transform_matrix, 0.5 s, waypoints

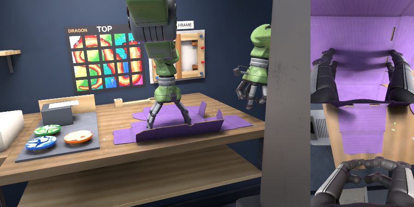R 560 -260 54, 0 20 -98, 100 1 1, 0, tips 1 0 146, 18 11 108, -18 11 108, -18 -11 108. L 582 46 15, 1 0 -100, 0 100 0, 126, tips 18 74 147, 18 -74 147, -18 -74 147, -18 74 147. Base. Camera -223 229 320, 95 -16 -26, -18 -98 -6
right matrix: -0.014 1.000 0.004 0.560 0.979 0.013 0.202 -0.260 0.201 0.007 -0.979 0.054; gripper: 0.000; thumb: 0.001 0.000 0.146; index: 0.018 0.011 0.108; middle: -0.018 0.011 0.108; ring: -0.018 -0.011 0.108
left matrix: -1.000 0.004 0.010 0.582 0.004 1.000 -0.001 0.046 -0.010 -0.001 -1.000 0.015; gripper: 0.126; thumb: 0.018 0.074 0.147; index: 0.018 -0.074 0.147; middle: -0.018 -0.074 0.147; ring: -0.018 0.074 0.147
base: 0.000 0.000 0.000

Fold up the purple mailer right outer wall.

right matrix: -0.016 1.000 0.001 0.562 0.979 0.015 0.203 -0.249 0.203 0.005 -0.979 0.015; middle: -0.018 0.012 0.108; ring: -0.018 -0.011 0.109
left matrix: -1.000 0.007 -0.001 0.577 0.007 1.000 0.005 0.048 0.001 0.005 -1.000 -0.003; gripper: 0.117; thumb: 0.017 0.065 0.150; index: 0.018 -0.065 0.150; middle: -0.018 -0.072 0.148; ring: -0.018 0.070 0.148
